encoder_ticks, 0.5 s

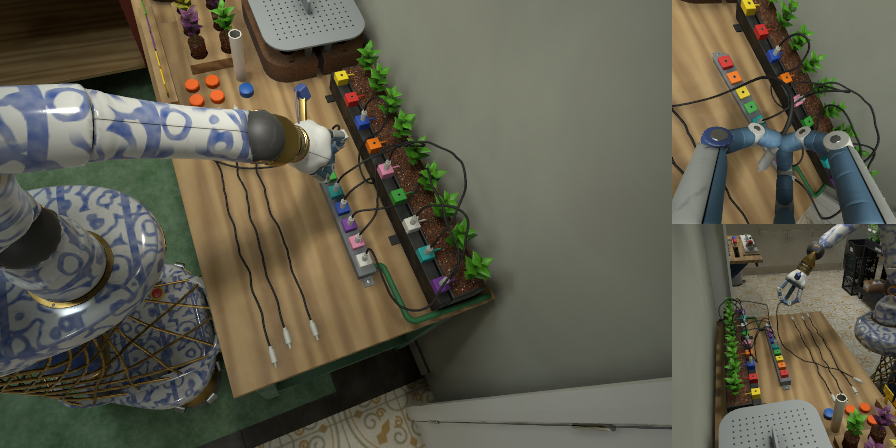R joints 50 17 50 113 18 20 33, 597 14 246, 60 26 -76, 54 -83 15, 0, tips 0 -12 132, 2 2 132, -8 6 131. Torso joints 505. Base. Camera 379 -404 929, 23 36 -90, 93 -35 9
2620,2240,2612,3335,2248,2280,2422,0,0,-12,132,2,2,132,-8,6,131,505,0,0,2048

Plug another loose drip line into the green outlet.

2377,2423,2490,3390,2204,1834,2595,17,0,8,116,-23,-13,103,12,-7,109,505,0,0,2048
